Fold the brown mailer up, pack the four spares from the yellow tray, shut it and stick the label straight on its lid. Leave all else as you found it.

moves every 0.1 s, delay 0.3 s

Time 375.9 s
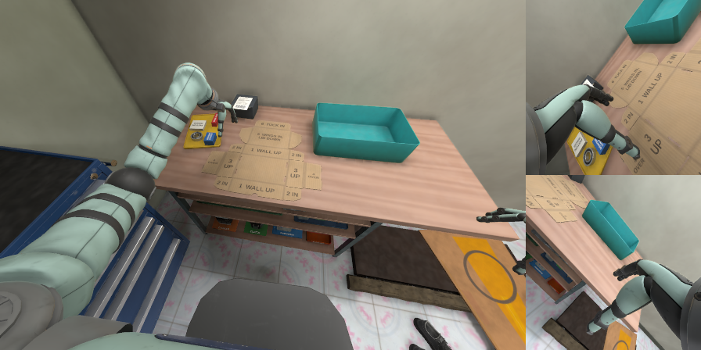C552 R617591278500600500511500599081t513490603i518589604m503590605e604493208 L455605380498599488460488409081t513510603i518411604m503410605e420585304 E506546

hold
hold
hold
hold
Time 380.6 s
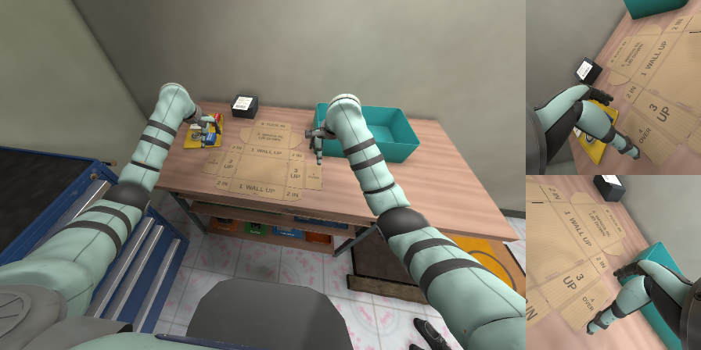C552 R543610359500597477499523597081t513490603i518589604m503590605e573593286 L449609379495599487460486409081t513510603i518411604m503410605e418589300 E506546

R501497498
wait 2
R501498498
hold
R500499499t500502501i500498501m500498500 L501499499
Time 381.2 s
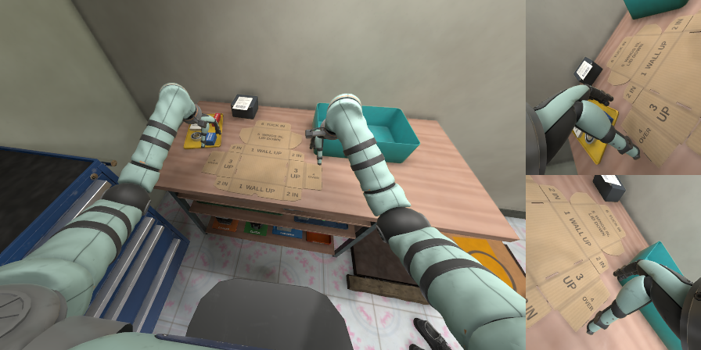C552 R543610358500597477499523597081t513490603i518589604m503590605e573593286 L449609379495599487460486409081t513510603i518411604m503410605e418589300 E506546

R501506503t500507501i500493501m500492500 L501509500
R502513508t500511501i500489501m500488500 L501520502
R503518512t500512500i500488500m500488500 L502527504
R504521514t500512500i500489500m500488500 L502530506
R504522515t500505500i500499500m500496500 L502525509501499501500
R504521515t500512500i500493500m500495500 L503518511
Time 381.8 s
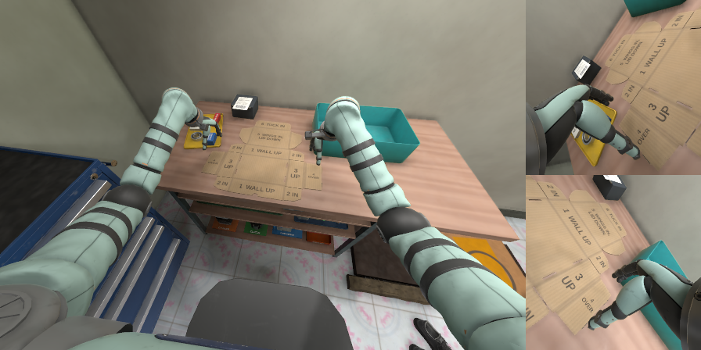C552 R544614361500597477499523597069t513498605i518580606m503580605e573593286 L449616381495599487460486409081t513510603i518411604m503410605e419591299 E506546

R504517515t500503500i500499500m500498500 L502509507
R503512514t500503500i500496500m500495500 L501501502
R502505507t500507500i500496500
R501500501t501523496i500485499m500493499
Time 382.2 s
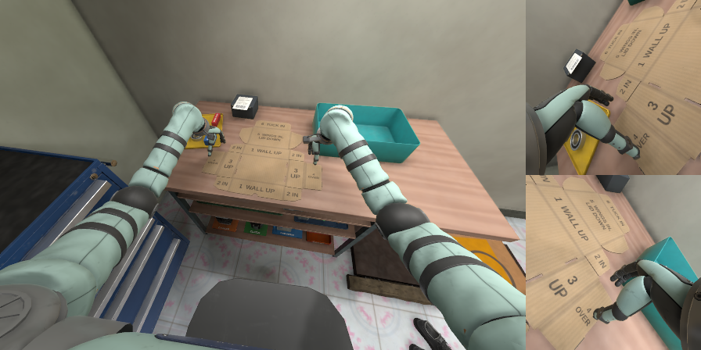C552 R545624368500597477499523597050t513510605i518572606m503572605e571590288 L450627385494599487461486409081t513510603i518411604m503410605e423591300 E506546

Rt500500499i500499500m500499500 L500498498
Rt500493500
Ri500506500
hold
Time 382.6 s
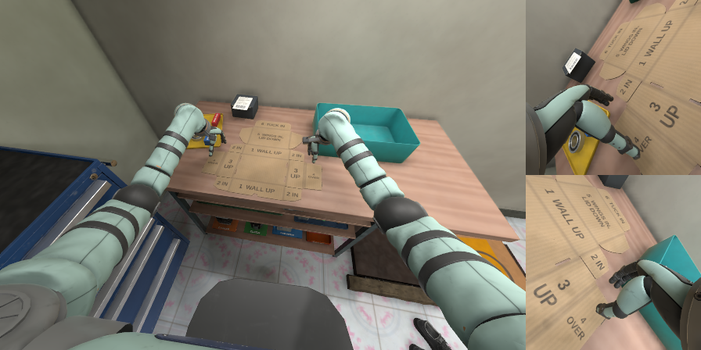C552 R546627372500597477499523597029t513523603i518562605m504566605e571589289 L450627385494599488461486409081t513510603i518411604m503410605e423591300 E506546

R499502499 L500502499
R499510499 L499510499
R499516499t500499500 L499516499
R499518499 L499517499
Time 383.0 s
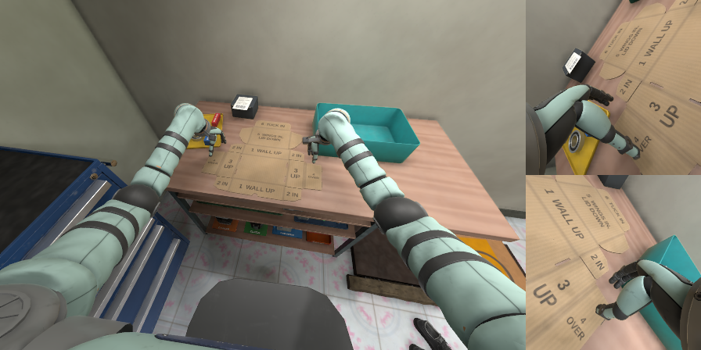C552 R546627372500597477499523597044t513512604i518568605m504568605e570589289 L450627386494599488461486409081t513510603i518411604m503410605e423591300 E506546

R500515499 L500515499500501500500
R500511498 L500511498
R500506498 L500506498500500500500
hold
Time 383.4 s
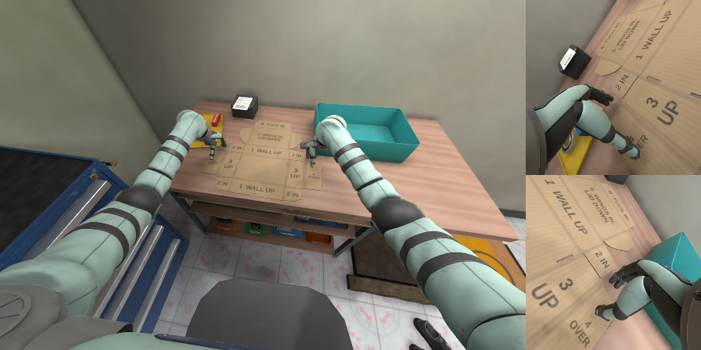C552 R545635372500597477499523597044t513511604i518568605m504568605e569590289 L449635386494599487461486409081t513510603i518411604m503410605e424592300 E506546

Ri500501500
R500501499500499500500
hold
hold
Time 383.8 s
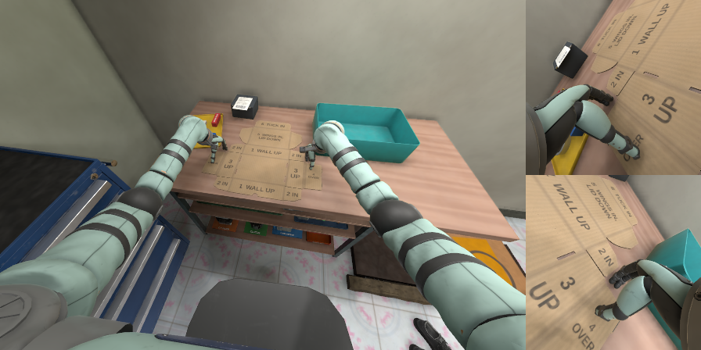C552 R545637372500598478499522598045t513511604i518568605m504568605e569591289 L449637386494599487461486409081t513510603i518411604m503410605e424593300 E506546

R500501489 L499500491
R500501480m500501500 L499500482
R501502474i500500501 L500500474
R502502470 L501500468499499500500m500503501
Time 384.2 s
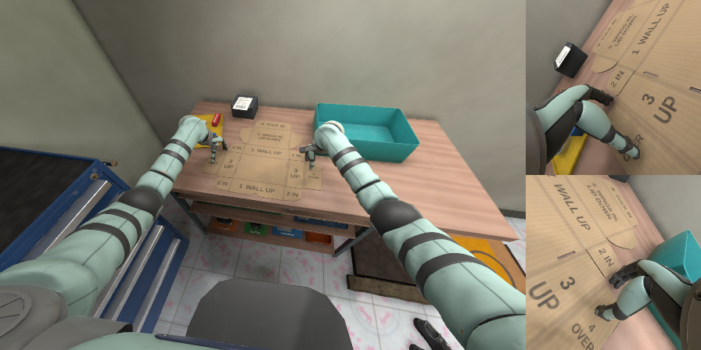C552 R545637372500598478498522598044t513511604i517568605m504568605e570592288 L449637385494599488461486409081t513510603i518411604m503410605e423594299 E506546

R502502467 L502500466
R502503467498499500500i501496500 L502500466m501504501
R503503467i501495500 L502500466
R503503467 L502500466
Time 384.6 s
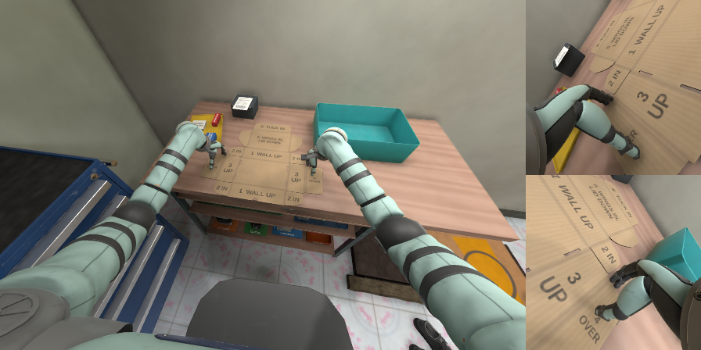C552 R546637360500598480498520598047t513511604i518572606m503568605e575601278 L449638372495599488462487409081t513510603i518411604m503409605e417602289 E506546

R502503468i500495500 L502501467m500503501
R502503470 L502501469498499500500
R503502474498499500500i499495500 L501500474
R502500481 L501499481i500501500
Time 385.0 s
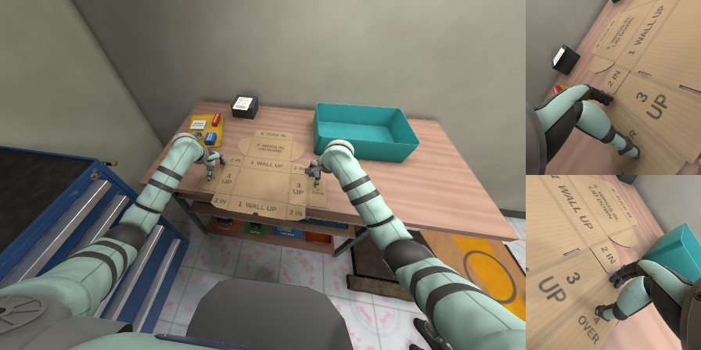C552 R546637346500598480497520598046t513511604i519570606m503568605e579609268 L450638358495599489462487408081t513510603i518410604m504410605e412608278 E506546

R502490493 L502490492m501504501
R503478505e502491513 L503480500500501501500
R503475512500501505500i500501500 L508478500504503504500m500499500
R504481513502503511500i500503500 L515484495508506507500
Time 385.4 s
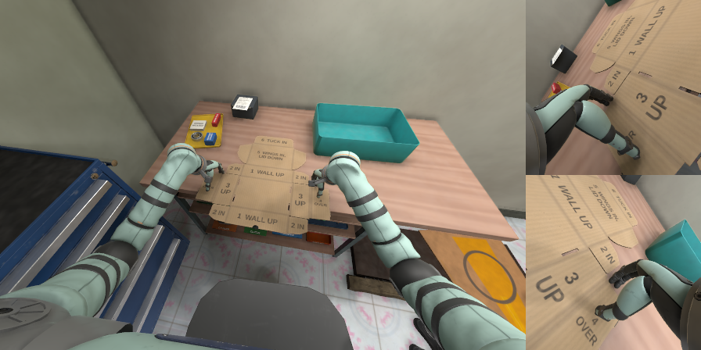C552 R547637339500598479497521598044t513511604i518566606m503568605e580611264 L450637351495599488463487408081t513510603i518411604m503411606e410610274 E506546

R505490514503505517500 L526493486513511511500m499498499
R506498515505507522500 L534500479517514515500
R507502517506507525500 L539504477520516517500
R507503518506508527500 L541506476522518518500m500499500
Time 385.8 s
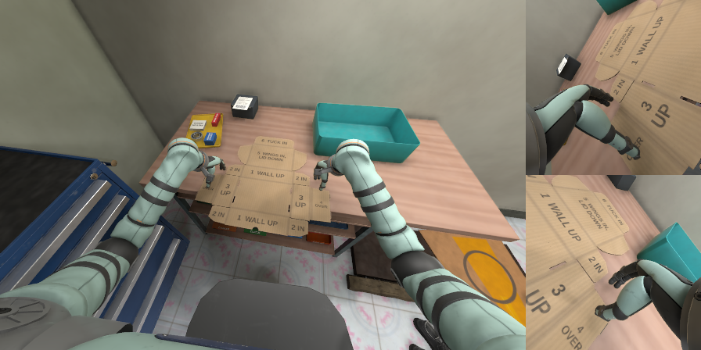C552 R548628345484597481498519598045t513511604i518567606m504568605e582608267 L457630348483599501455493411081t513510603i518411604m504411606e411610274 E506546

R506503519506508528500 L540506476522518519500
R506504519507508529500 L539507476522517518500
R505505518507509528500 L537507477521517517500
R505505518506509528500 L533506479519515516500
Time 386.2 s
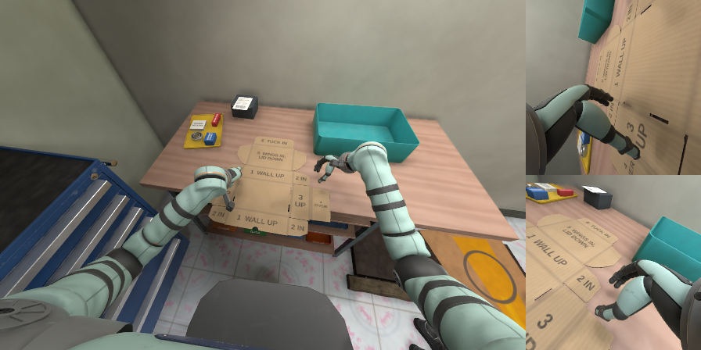C552 R549629354445583493503511599045t513511604i518568606m504568605e582611264 L474632340462584539433504426081t513510603i518411604m503410605e414615269 E506546

R504505517506508527500 L525504483516512513500
R503505516506508524500 L518503488511509509500
R502504513505507520500 L510501494506505505500
R501502510504505515500e494497508
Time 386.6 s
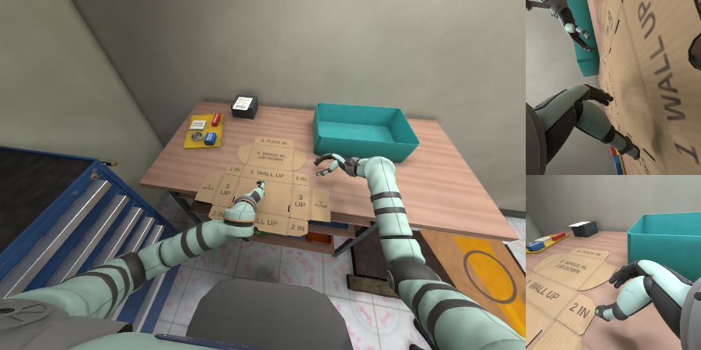C552 R551631363415553508512505599045t513511604i518568606m504568605e577612264 L488634332457558569417505444081t513510603i518411604m503410605e417616268 E506546

R500501505502503508500e499497505
L499499499
hold
R499498498500500500500
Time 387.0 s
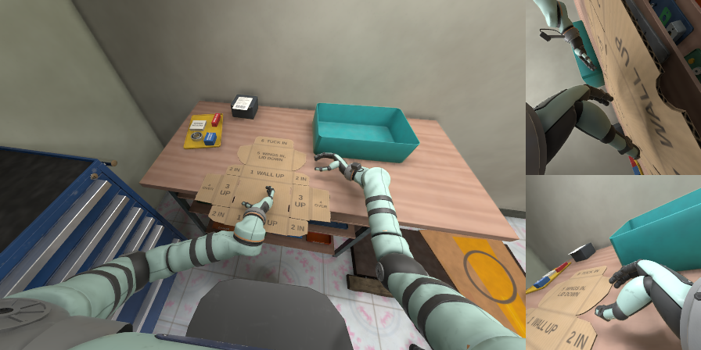C552 R551632368406531517519503598045t513511604i518568606m503568605e574611266 L491635330458553574414505448081t513510603i518411604m503410605e418616269 E506546

hold
hold
L499499500
hold
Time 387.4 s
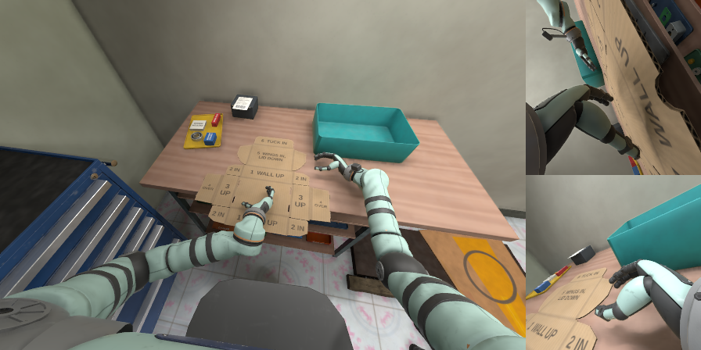C552 R551632368406531517519503598045t513511604i518568606m503568605e574611266 L491635330458553574415505448081t513510603i518411604m503410605e418616269 E506546

R499498499
hold
L500499500
hold
L499502499
L497507499500501500500e496497503
L497510500e494497504
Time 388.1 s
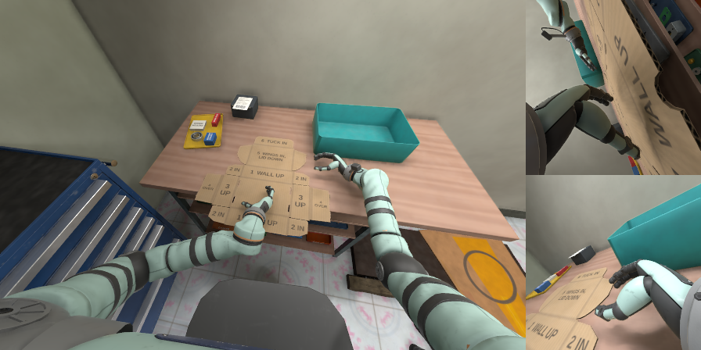C552 R551632368406531517519503598045t513511604i518568606m503568605e574611266 L491635331458553574415505448081t513510603i518411604m503410605e418616269 E506546

L497510500
L498507499502501499500
L499504498506501499500
L498503499511500498500
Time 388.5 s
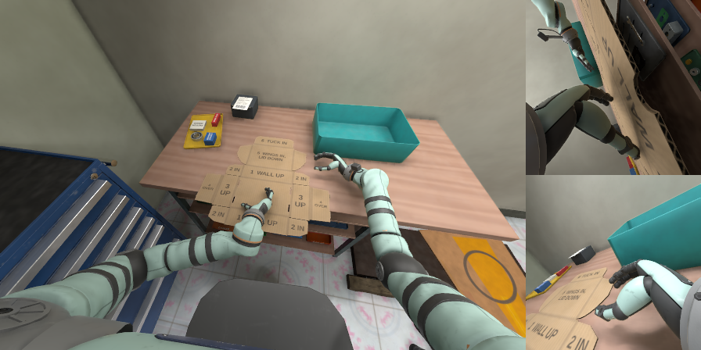C552 R551632368406531517519503598045t513511604i518568606m503568605e574611266 L490639331459553574414505449081t512510603i517411604m503410605e417615269 E506546

L498503499515500497500t505500500i502500500
L498503498516500496500t506500500
L498503498516500496500t508500501i503500501
R494499501 L498503499514501497500
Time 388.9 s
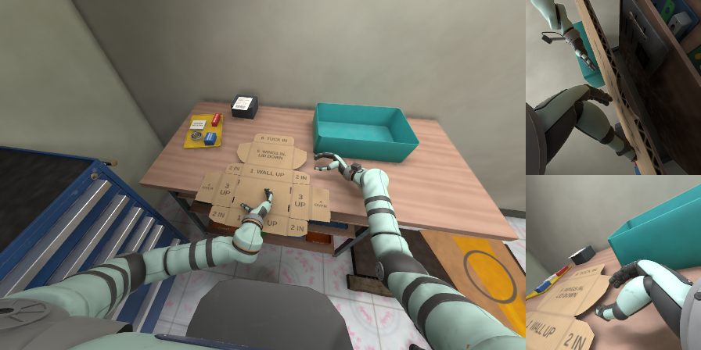C552 R551632368406531517519503598045t513511604i518568606m503568605e574611267 L490640331460541582414515451081t508511603i516411604m503410605e416616268 E506546

R485502502e499499501 L499503499511501498500t509500501
R476504503e499499501 L499502500507500499500t510500501i503501500
R469505504500501500500e497499502 Lt511500500i503502500
R465504505e495498504 Lt512500500i504502500
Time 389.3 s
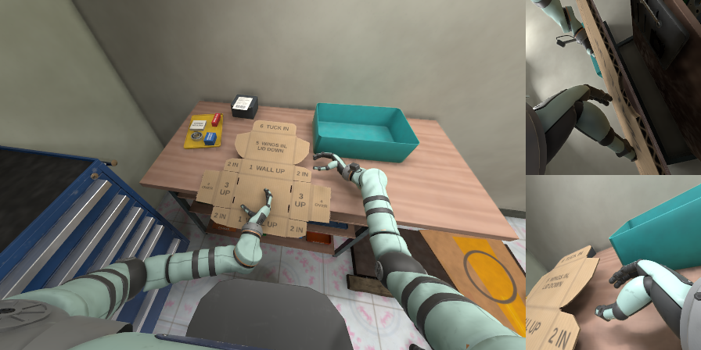C552 R548632369406531517519503598045t513511604i518568606m503568605e574611267 L490640330462525589415529455081t508510603i517410604m503410605e416617265 E506546

R464502506e490498507 Li504504501
R467500506 L499501501497500500500t512500501i504505502
R474499504 L499501501493500500500i503508503
R484499502 L499501502489500501500t513500500i503509503e497497506
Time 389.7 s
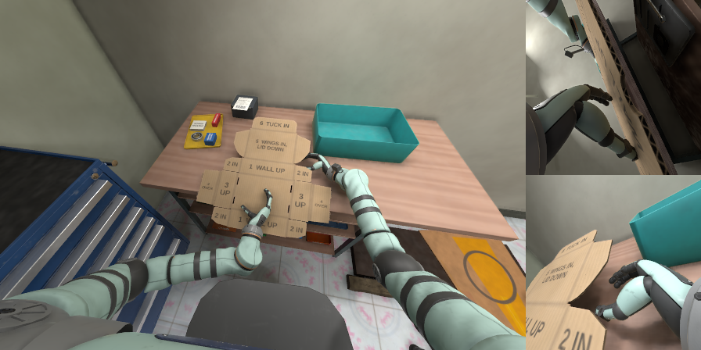C552 R533635372406531518520503598045t513511604i518568606m503568605e571611269 L490640331462523590415530456081t510511603i517410603m503410605e417617266 E506546

R493499501 L499501502484500503500t513500500i503512503
L499501503481500504500t513499500
L499501503480499504500t512499500i505513504
R499495497500499500500 L498503503483499503500t511499500i505515504
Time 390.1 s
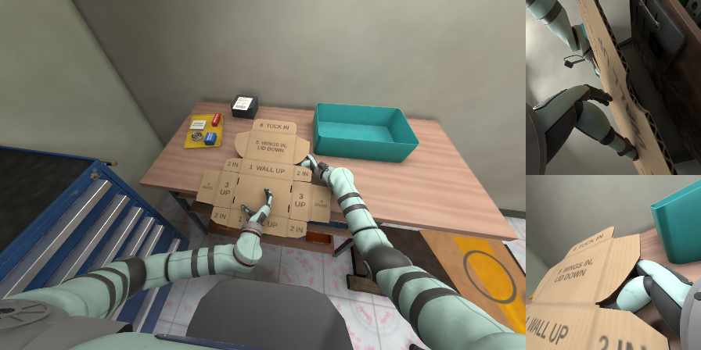C552 R526635373406530518519503598045t512511604i518568606m503568605e567611271 L490639331462536585414520453081t513511603i516411604m503410605e415616267 E506546

R497488492500496502500e512500496 L498504503487499503500
R495481482500493498500e525502490 L498505503491499503500t506498500
R492473468499492488500t502497501e536503482 Lt503498500i508514503
R488477457498492483500t503496501e535504477 L497506502497498503500t501497500i509513503
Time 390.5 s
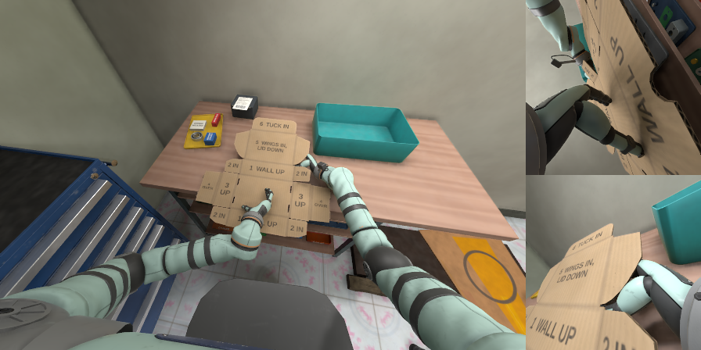C552 R525632370405529514515503599042t511513604i518568606m503568605e569611270 L491639331461554575413506451081t522511603i512413604m503410605e416616269 E506546

R487490453498492486500t504495501 L496506502t500497500i510513503
R489502459499494492500t504494500 Lt499497501
R492510470t503493500 Lt499497501i510513503
R494510481t501491500 Lt500495501i509511502
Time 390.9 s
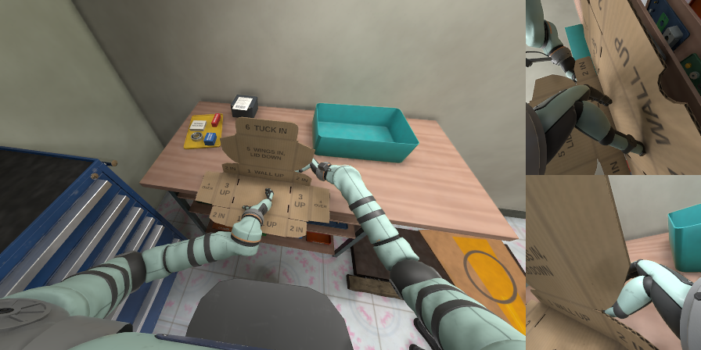C552 R521626352413549503505502600041t513515605i518568606m503568605e582613260 L490639331460555574414505450081t518512602i514415605m503410605e416616269 E506546

Rt500490500 Lt504493502i508509502
R500498504t499491500 Lt502494502
R502491515t499491499 Lt503495501i508509501
R505488526500501502500t498493499 Lt503495501i508508501
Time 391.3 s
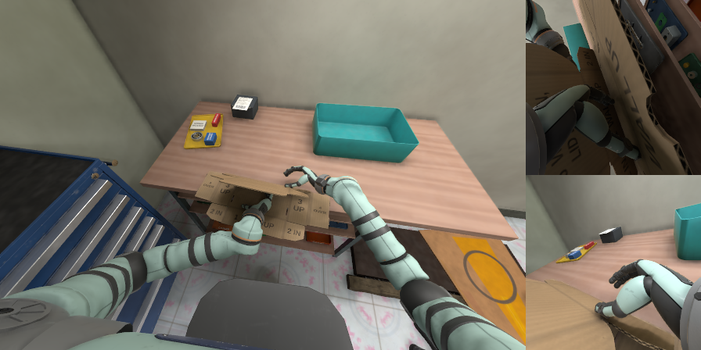C552 R519629346413550502503502600044t515512605i518568606m503568605e584616254 L490639331460555574414505450081t514511602i517418606m503410605e417616270 E506546

R509491536500504505500 Lt501496501
R511496536500505507500t498498500 Lt501496500
R512501528500505508500t498500500 Lt503498500
R510503517501504507500t498502500
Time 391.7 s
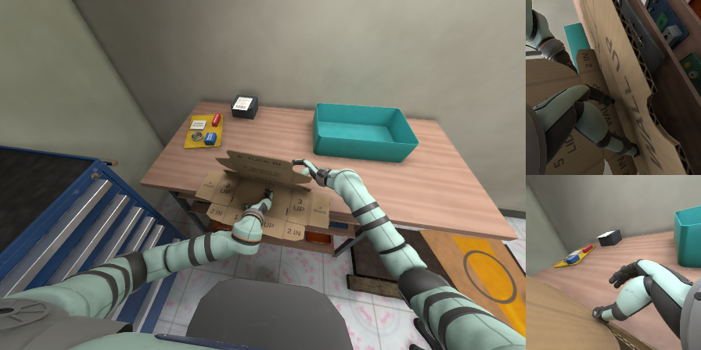C552 R522625356411546504505503600050t514505604i518568606m503568605e583612262 L490639331460555574414505450081t514509603i518418606m503410605e417616270 E506546

R504502507t499503500 Lt503499500
R500500502t500504500 Lt502499500
Lt500499500
Rt501503500 Lt502499500
